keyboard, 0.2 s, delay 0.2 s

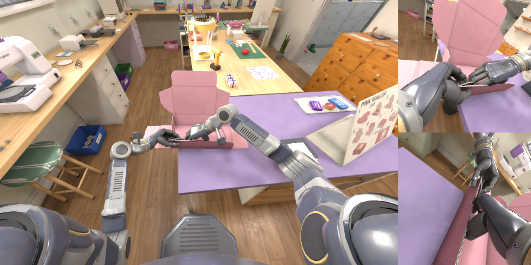R -4 558 377, 0 100 9, -100 0 0, 57, tips 15 15 124, 21 86 125, 4 89 125, -12 90 122, -27 91 108. L -103 520 365, 88 47 -1, -2 0 -100, 14, tips 15 -30 124, 21 -59 124, 4 -60 124, -13 -59 122, -27 -61 109. Base. Head -2 51. Camera 1376, 0 78 63, 100 0 0

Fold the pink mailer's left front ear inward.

R> z11 L> w2 z13 thumb -1 6 0 index 0 -7 1 middle 0 -2 1 ring 0 -6 0 little 0 -6 0
